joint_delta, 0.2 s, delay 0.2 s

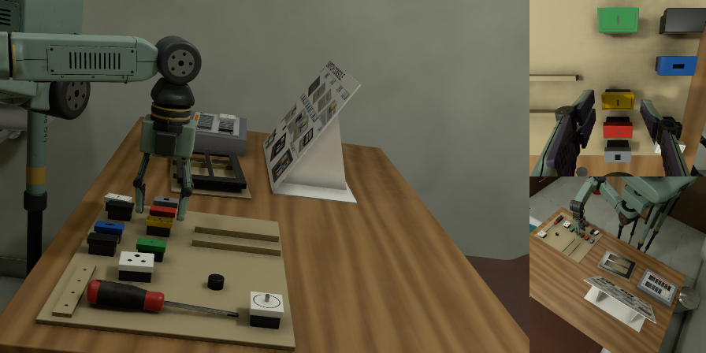R joints 94 103 -75 126 -71 94 -72, 549 -174 62, 0 0 -100, -96 -29 0, 58. Torso joints 584. Base. Camera 939 -1144 454, -21 93 -29, 95 26 14

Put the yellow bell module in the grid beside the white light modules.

R501491484508484490502500 B500500500
